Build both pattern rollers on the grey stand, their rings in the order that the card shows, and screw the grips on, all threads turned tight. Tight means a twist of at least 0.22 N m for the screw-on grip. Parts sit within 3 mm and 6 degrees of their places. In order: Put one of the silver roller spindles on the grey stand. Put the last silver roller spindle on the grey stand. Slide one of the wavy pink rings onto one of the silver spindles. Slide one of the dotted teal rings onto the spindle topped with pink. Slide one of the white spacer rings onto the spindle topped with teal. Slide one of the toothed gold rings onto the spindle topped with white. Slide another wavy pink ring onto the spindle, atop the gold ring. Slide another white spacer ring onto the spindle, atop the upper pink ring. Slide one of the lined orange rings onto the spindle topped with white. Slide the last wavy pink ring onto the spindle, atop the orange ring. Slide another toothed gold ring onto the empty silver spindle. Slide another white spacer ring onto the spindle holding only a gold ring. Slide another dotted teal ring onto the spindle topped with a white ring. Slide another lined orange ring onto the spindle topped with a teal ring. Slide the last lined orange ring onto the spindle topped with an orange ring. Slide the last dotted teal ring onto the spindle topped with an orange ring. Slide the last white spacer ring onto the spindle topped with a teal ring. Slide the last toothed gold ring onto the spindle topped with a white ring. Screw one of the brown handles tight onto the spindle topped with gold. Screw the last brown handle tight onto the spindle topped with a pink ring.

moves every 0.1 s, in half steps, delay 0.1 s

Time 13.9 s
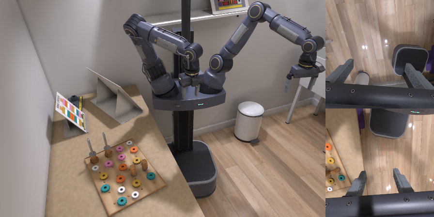C535 R522655490497600509593500537049e462577527 L659657500500600500400500491110e617576562

R406522489511464506500
R406522489510464507500
R406522489508464506500
R407522487508464506500
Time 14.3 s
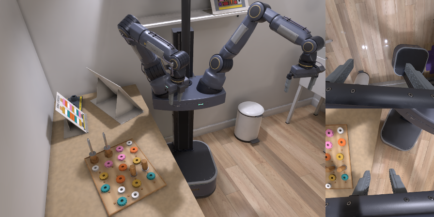C535 R502660487490598514580500560040e454577529 L659657500500600500400500491110e617576562

R409522488509464509500e472510501
R407524487508464511500
R405524488506462510500
R406522486506462510500
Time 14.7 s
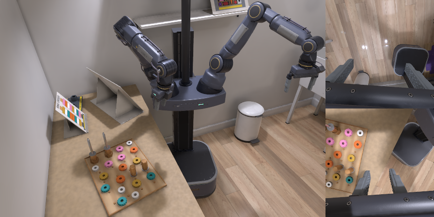C535 R483665484480597516562500579040e449579530 L659658500500600500400500491110e617576562

R409520488506464510500
R410522486505464512500
R406522484503464511500
R408522485503464511500
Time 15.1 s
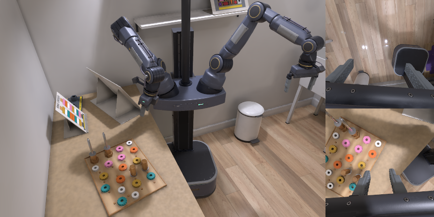C535 R464670480469594513538500592040e445580532 L659657500500600500400500491110e617576562

R408522485503464511500
R408522485501464512500
R411520484501464512500
R413522485501464512500
